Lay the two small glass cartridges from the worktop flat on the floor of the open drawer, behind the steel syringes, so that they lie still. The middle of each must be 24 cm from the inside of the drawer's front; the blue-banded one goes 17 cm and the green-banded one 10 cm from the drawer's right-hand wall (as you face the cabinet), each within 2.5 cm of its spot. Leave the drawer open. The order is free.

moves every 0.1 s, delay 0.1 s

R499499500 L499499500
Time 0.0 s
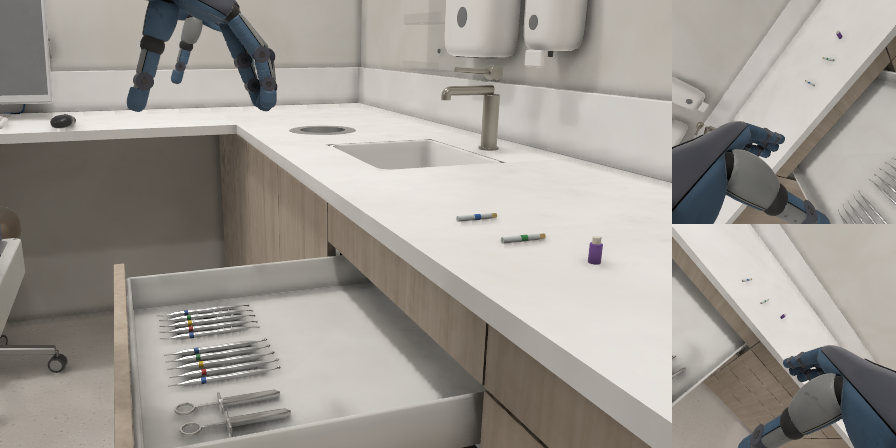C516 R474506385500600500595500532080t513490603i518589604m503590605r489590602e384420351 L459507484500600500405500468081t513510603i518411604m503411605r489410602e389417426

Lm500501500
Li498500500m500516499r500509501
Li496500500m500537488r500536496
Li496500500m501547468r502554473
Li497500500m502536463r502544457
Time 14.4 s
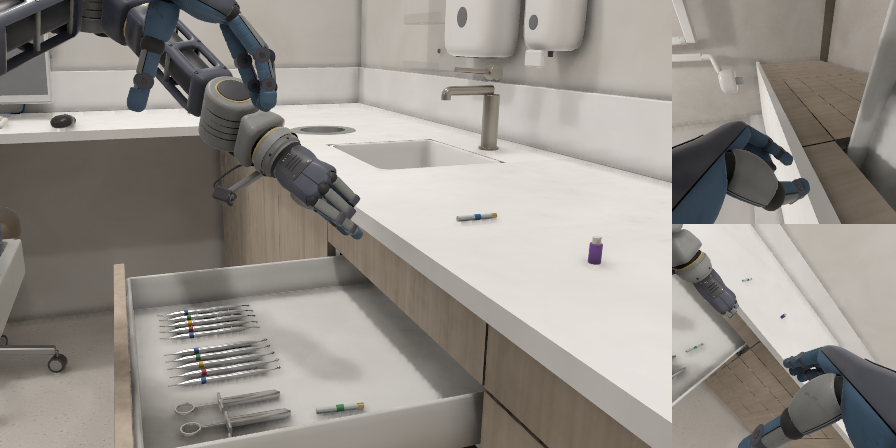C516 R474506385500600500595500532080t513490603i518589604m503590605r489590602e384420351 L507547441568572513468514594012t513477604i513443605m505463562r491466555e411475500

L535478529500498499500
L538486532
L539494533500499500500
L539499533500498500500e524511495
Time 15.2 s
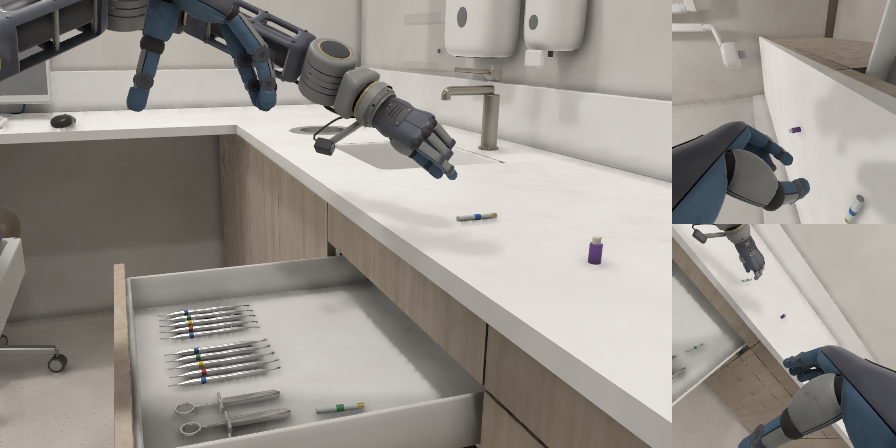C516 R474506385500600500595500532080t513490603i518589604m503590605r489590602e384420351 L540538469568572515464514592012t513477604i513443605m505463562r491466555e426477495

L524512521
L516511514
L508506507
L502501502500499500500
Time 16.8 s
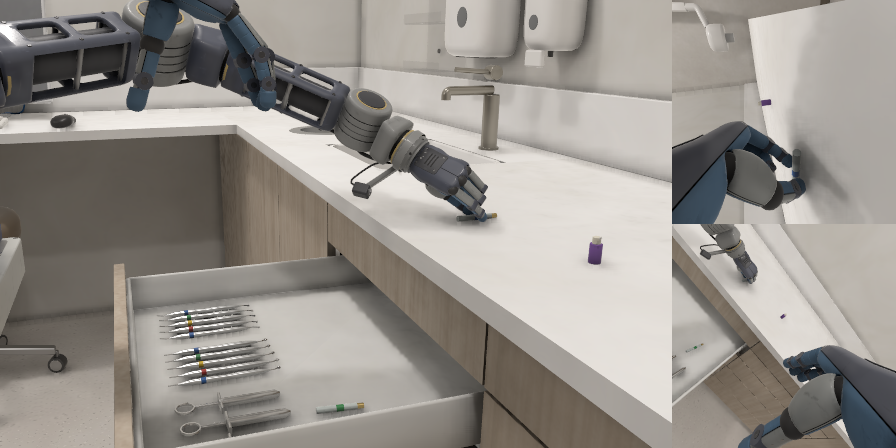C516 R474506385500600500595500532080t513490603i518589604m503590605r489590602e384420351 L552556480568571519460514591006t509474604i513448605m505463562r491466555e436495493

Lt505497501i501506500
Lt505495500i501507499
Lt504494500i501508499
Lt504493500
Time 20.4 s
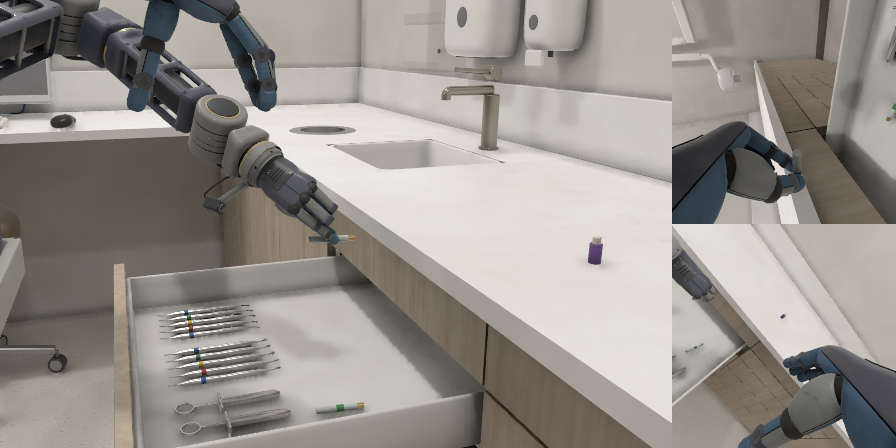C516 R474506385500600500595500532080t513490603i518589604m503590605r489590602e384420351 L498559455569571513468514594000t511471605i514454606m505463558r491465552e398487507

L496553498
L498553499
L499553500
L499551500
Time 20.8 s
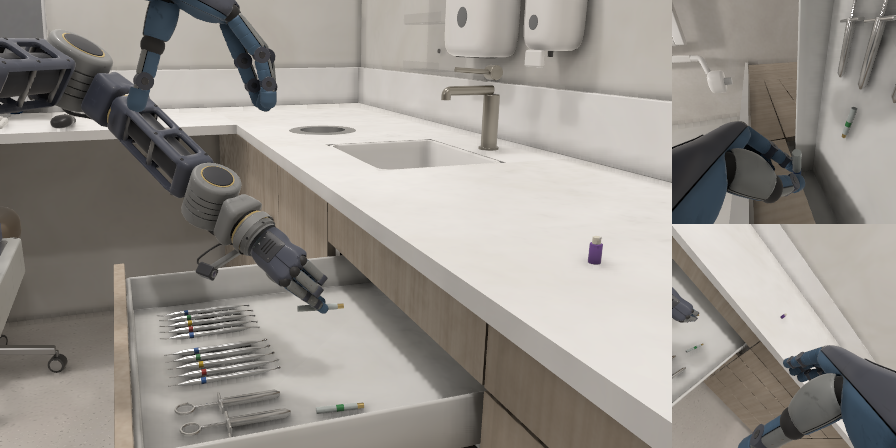C516 R474506385500600500595500532080t513490603i518589604m503590605r489590602e384420351 L496583454568572512468514594000t511471605i514454606m505463558r491465552e399509509

L499544499
L500535500
L500523500
L499514500
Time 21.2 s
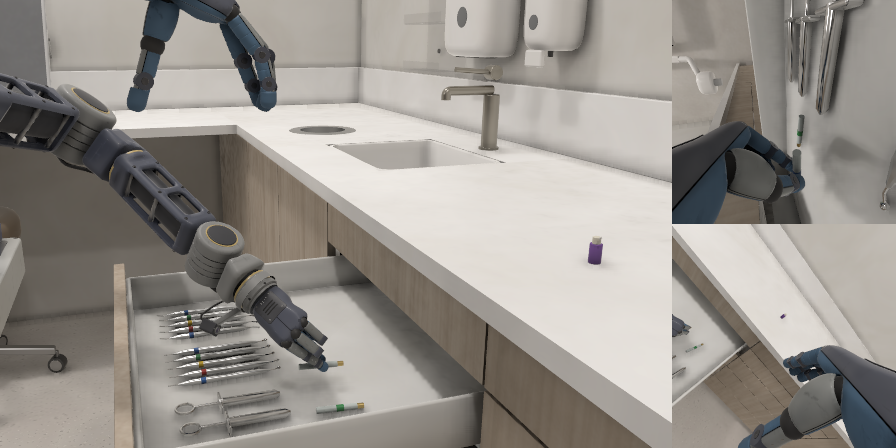C516 R474506385500600500595500532080t513490603i518589604m503590605r489590602e384420351 L496603453568572512468514594000t511471605i514454606m505463558r491465552e398528507

L499508500
L499505500
L499502500
hold
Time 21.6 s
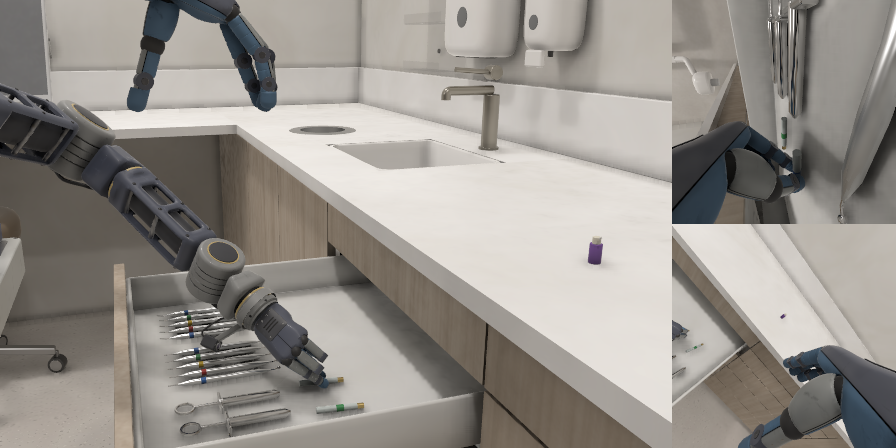C516 R474506385500600500595500532080t513490603i518589604m503590605r489590602e384420351 L496608453568572512468514594000t511471605i514454606m505463558r491465552e398533506

hold
L500500500t501498499i500502499
Lt500501500i500501500
Lt500502500i500498500
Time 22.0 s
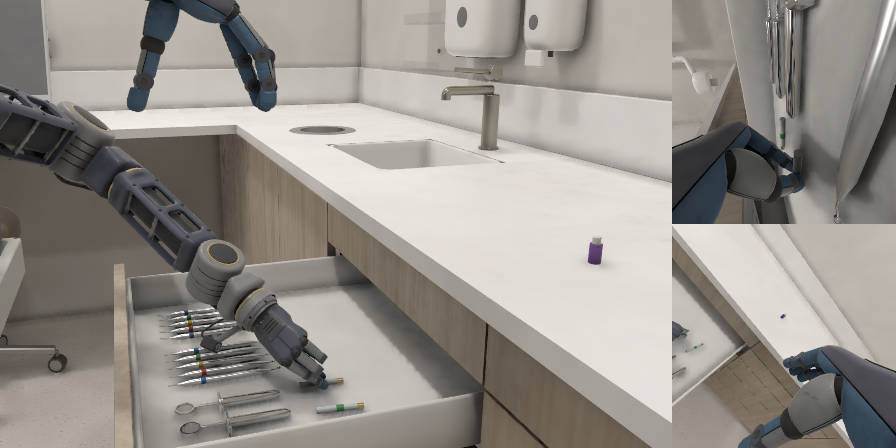C516 R474506385500600500595500532080t513490603i518589604m503590605r489590602e384420351 L496608454568572512468514594000t510470605i514454606m505463558r491465552e398533506

Lt501505500i500496500
Lt501511500i499487499m500500501r500500501
Lt503512500i499488498m500500503r500501502
Lt504511500i499493499m500501503r500501503
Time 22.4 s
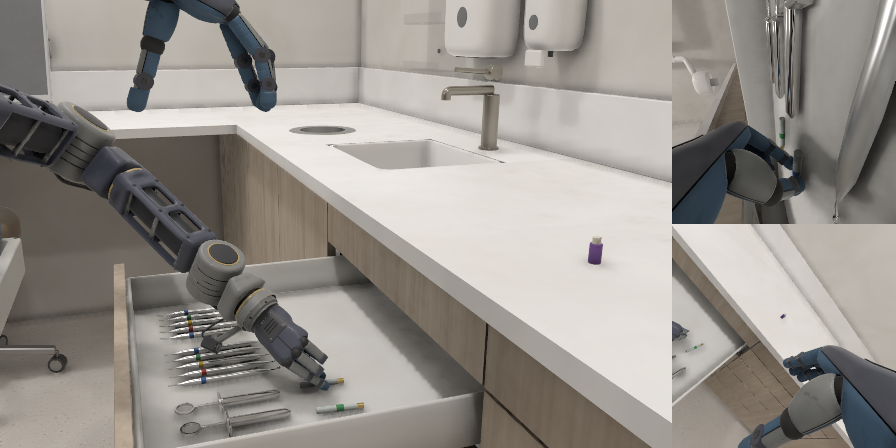C516 R474506385500600500595500532080t513490603i518589604m503590605r489590602e384420351 L496608454568572512468514594006t509474604i514449606m505463558r491465552e398533506

Lt505508500i499500500m500500502
Lt505506500m500500502
Lt506505501r500500501
L499497500500500501500
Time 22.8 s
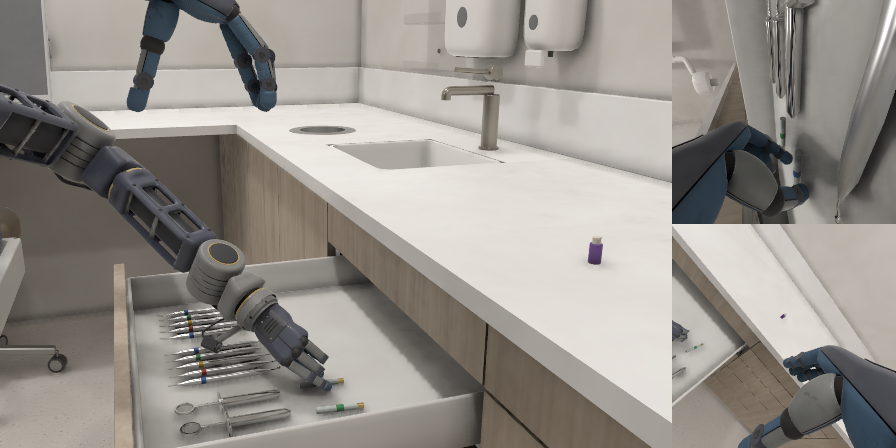C516 R474506385500600500595500532080t513490603i518589604m503590605r489590602e384420351 L496608454568572512468514594016t510481603i513443606m505464561r491466555e398533506

L499493500t507513501i500492500
L499486499t506520500i500486500
L499478499t502516499
L499469499t497502500
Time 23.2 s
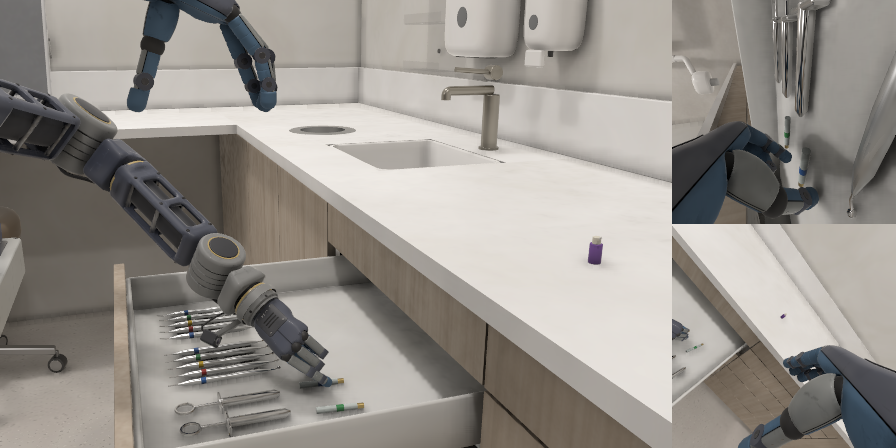C516 R474506385500600500595500532080t513490603i518589604m503590605r489590602e384420351 L496605454567573512468514594030t516492605i513436606m505463562r491466555e399529507

L497461498t496494500
L493456497
L489453496t498496500
L484453494t499498500
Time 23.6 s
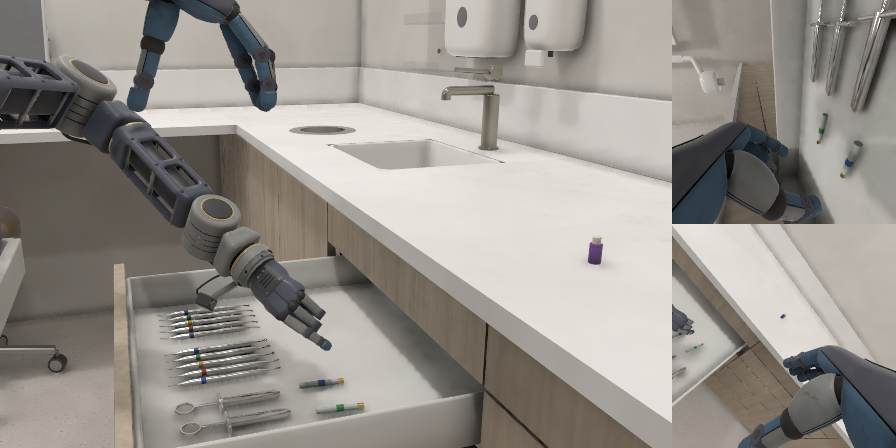C516 R474506385500600500595500532080t513490603i518589604m503590605r489590602e384420351 L495589453567573512468514594035t514494604i513429606m505463562r491466555e399513509

L481455494
L479460493
L480465493
L484473495
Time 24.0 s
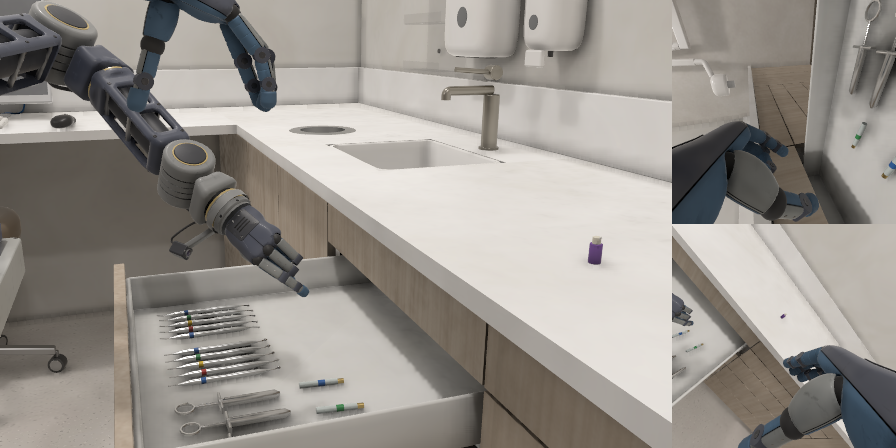C516 R474506385500600500595500532080t513490603i518589604m503590605r489590602e384420351 L487570450567573512468514594034t513492604i513429606m505463562r491466555e393494509

L489481496
L494489497
L498496499
hold
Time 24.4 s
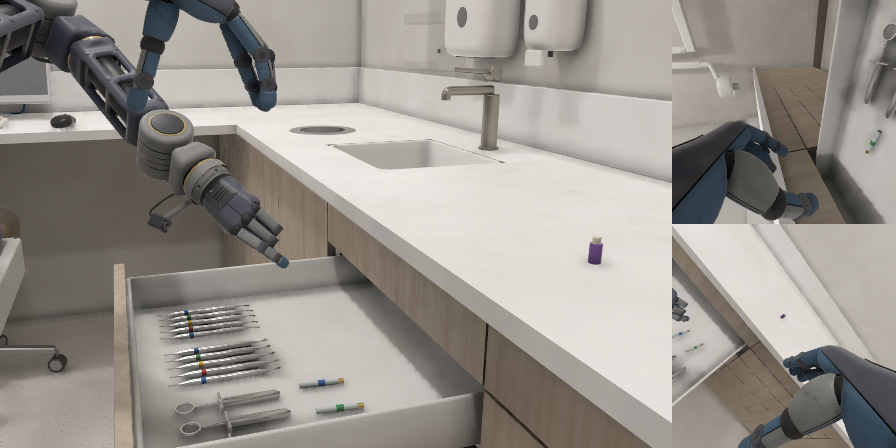C516 R474506385500600500595500532080t513490603i518589604m503590605r489590602e384420351 L482561449567573512468514594034t513492604i513429606m505463562r491466555e388485507

hold
hold
hold
hold
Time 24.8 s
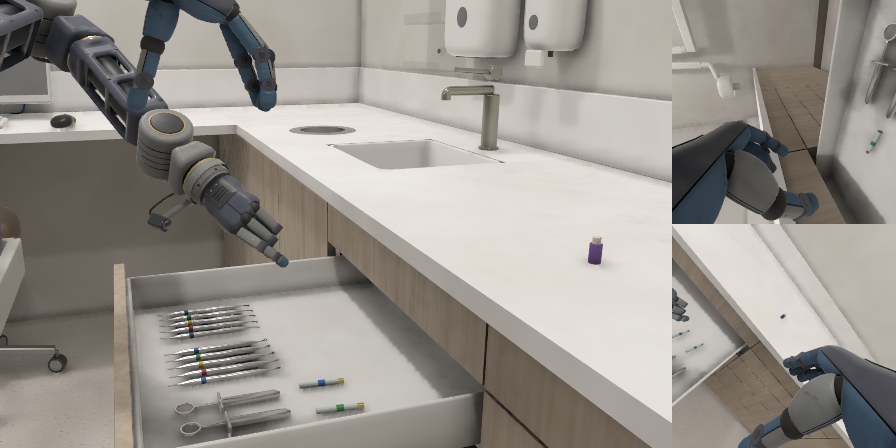C516 R474506385500600500595500532080t513490603i518589604m503590605r489590602e384420351 L482561449568573512468514594034t513492604i513429606m505463562r491466555e388485507

hold
hold
hold
hold
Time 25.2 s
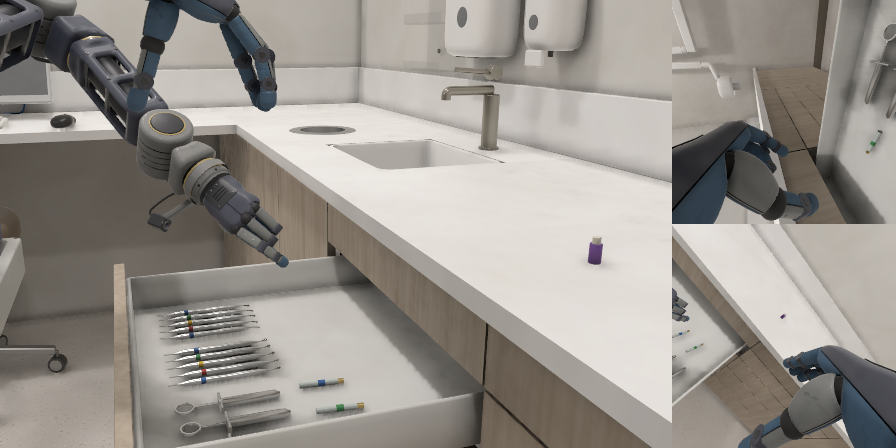C516 R474506385500600500595500532080t513490603i518589604m503590605r489590602e384420351 L482561449568573512468514594034t513492604i513429606m505463562r491466555e388485507

done
